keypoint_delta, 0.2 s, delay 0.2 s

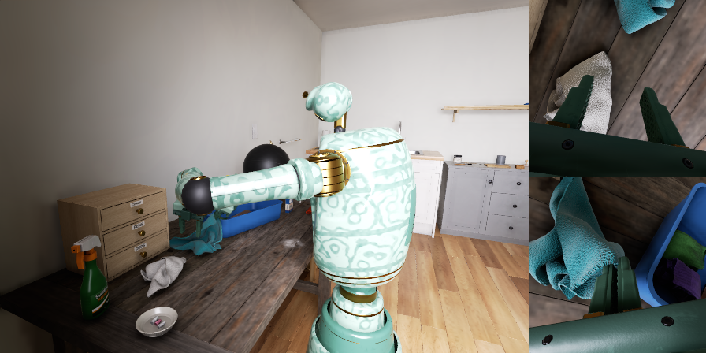R -207 403 1182, -55 74 39, -1 -47 88, 3. L -270 403 1002, -12 96 24, 97 16 -17, 52. Base. Camera 539, 0 19 98, 100 0 0

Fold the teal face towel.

R533488508502510474511518486 L500500500
